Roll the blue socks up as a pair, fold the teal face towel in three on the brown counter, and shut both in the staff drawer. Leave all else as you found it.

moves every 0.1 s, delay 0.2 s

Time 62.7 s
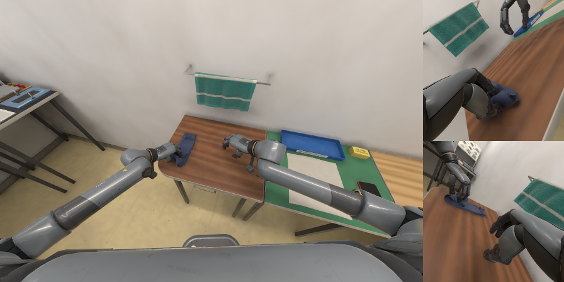C551 R522636345479595523436469570039t517519624i526575625m506575625r485575621e615589260 L456653349521595524435532431014t517471624i524442625m506441625r487446622e388597245 E498552

L501506501t500489498i500506498m500501500r500500499
L501506502497499501500t502474492i499513494m500505498
L501503502492496505500t505460483i498521489m500510495
L501499503488493508500t506459480i498523488m500511495r500501500
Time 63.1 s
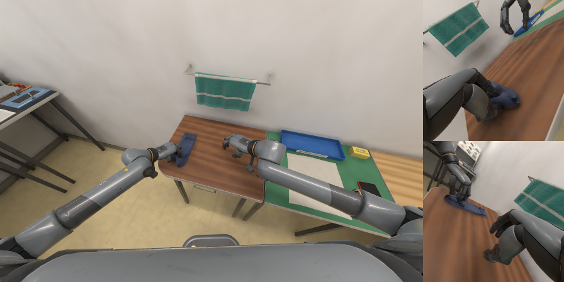C551 R522636345479595523436469570039t517519624i526575625m506575625r485575621e615589260 L456653350521595524435532431012t517472624i524445625m506442624r487449621e389598246 E498552

L500496504486491510500
L500494504485491510500i498524488r500503500
L500493504485491510500t506461480m500511495r500504499
L500492504486491510500i498525488
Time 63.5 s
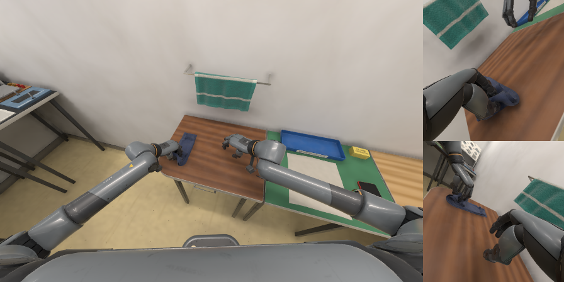C551 R522636345479595523436469570039t517519624i526575625m506575625r485575621e615589260 L456652350508599508440512421006t516467623i524446625m506444623r487447622e393601252 E498552

L500492503486491510500t507460480
L501492503486492510500i498525488m500511496r500503499
L501493504485492509500t507459479
L500495504484492508500i498526487m500512495r500503500
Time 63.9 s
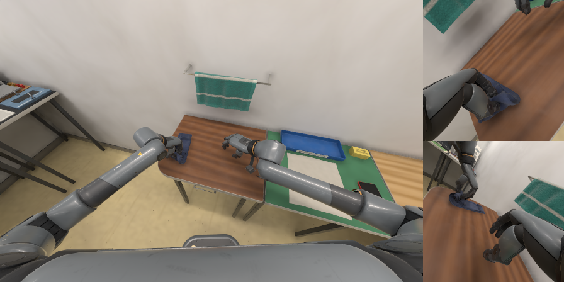C551 R522636345479595523436469570039t517519624i526575625m506575625r485575621e615588260 L456649351494599487451485414005t515467623i524447625m506445623r487449621e397600264 E498552

L500496504484493507500t507458479
L500497503484493506500
L500498503483493506500t507457478i498526487
L500499503483494506500m500512495
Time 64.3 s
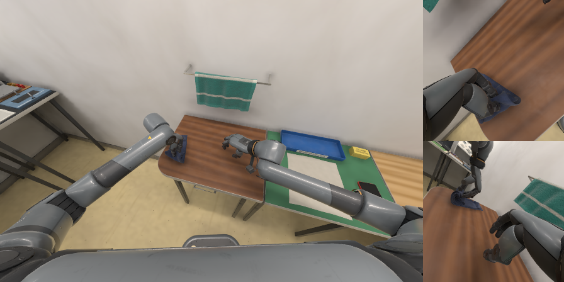C551 R522636345479595523436469570039t517519624i526575625m506575625r485575621e615589259 L456647352486592463464460416005t515468624i524448625m506446624r487450622e404598276 E498552

L500499503483494505500r500502499
L500499503483493505500t508456478i498526487
L500499503484493506500m500512494
L499499503484493506500
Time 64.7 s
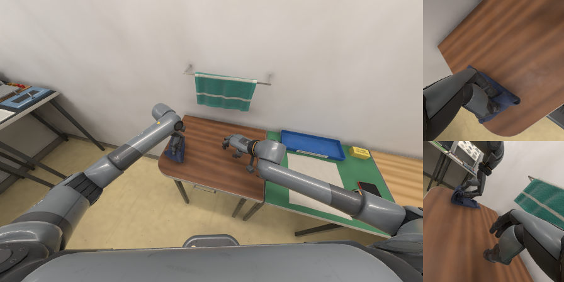C551 R522636345479595523436469570039t517519624i526575625m506575625r485575621e615589259 L455646352484577439477437426004t515468624i524449625m506446624r487450622e412594287 E498552

L499500504485494505500t508455477i498526486
L501502507488495504500m500513494
L504505514496496502500
L506508520504498500500
